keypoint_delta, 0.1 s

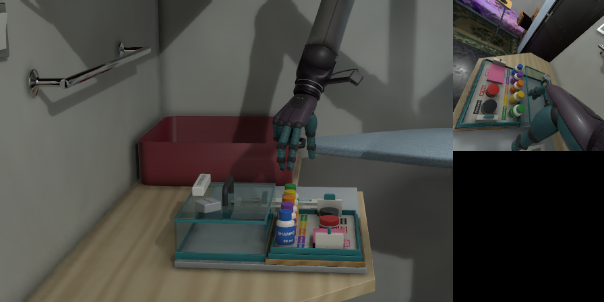R 149 384 1566, -1 100 0, -56 -1 -83, 96, tips 15 -10 124, 24 103 125, 6 103 125, -10 40 66, -22 39 59. Base. Camera 541, 0 23 97, 100 2 0

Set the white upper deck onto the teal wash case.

R477510554480499511525500488t500500500i500500500m500501500r500500500l500500500 B500500500
